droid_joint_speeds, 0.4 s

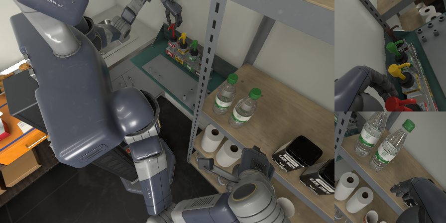R joints 107 62 -36 108 94 -115 -26, 253 -456 1225, 0 0 -100, 94 34 0, 96, tips 15 -12 123, 21 106 124, 4 106 125, -13 107 122, -28 104 102. L joints 40 68 -33 51 70 -101 -69, 583 335 1126, 0 0 -100, -39 92 0, 20, tips 15 -27 124, 24 -62 125, 6 -63 125, -11 -43 56, -22 -42 50. Torso joints 716. Base. Camera 59 -432 1744, 23 43 -87, 82 -57 -7

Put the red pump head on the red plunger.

[0.00, 0.00, 0.00, 0.00, 0.00, 0.00, 0.00, 0.00, 0.000, 0.000, 0.000, 0.000, 0.000, 0.000, 0.000, 0.000, 0.000, 0.000, 0.000, 0.000, 0.000, 0.000, 0.000, -0.01, -0.01, -0.03, 0.00, -0.05, 0.02, 0.05, 0.95, 0.000, 0.000, 0.000, 0.000, 0.000, 0.000, 0.000, 0.000, 0.000, 0.000, 0.000, 0.000, 0.000, 0.000, 0.000, 0.000, 0.000, 0.000, 0.000]
